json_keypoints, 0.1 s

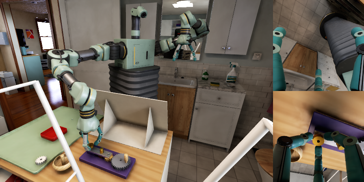R 393 -544 66, 0 0 -100, 95 32 0, 29, tips 0 -23 146, 20 11 146, -20 11 146. L 359 134 405, 0 0 -100, 0 -100 0, 142, tips 0 82 147, 71 -41 147, -71 -41 147. Base. Camera 942 -725 526, -73 59 -34, 62 78 2
{"right": {"points": [392.4, -543.4, 186.0, 369.4, -551.6, 65.9, 415.8, -535.7, 66.0], "thumb": [0.0, -22.6, 145.9], "index": [19.5, 11.0, 145.7], "middle": [-19.5, 11.2, 145.6]}, "left": {"points": [359.3, 133.9, 525.5, 359.1, 53.0, 405.4, 359.1, 215.1, 405.6], "thumb": [0.0, 82.0, 146.6], "index": [71.1, -41.0, 146.5], "middle": [-71.1, -41.0, 146.5]}, "base": [0.0, 0.0, 0.000]}

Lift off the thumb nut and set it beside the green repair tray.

{"right": {"points": [392.6, -543.4, 185.7, 371.2, -549.1, 65.7, 414.3, -538.2, 65.7], "thumb": [0.0, -19.5, 146.9], "index": [16.5, 10.0, 146.7], "middle": [-17.5, 10.2, 146.6]}, "left": {"points": [359.0, 134.0, 525.5, 358.9, 52.9, 405.4, 359.0, 215.0, 405.5]}}
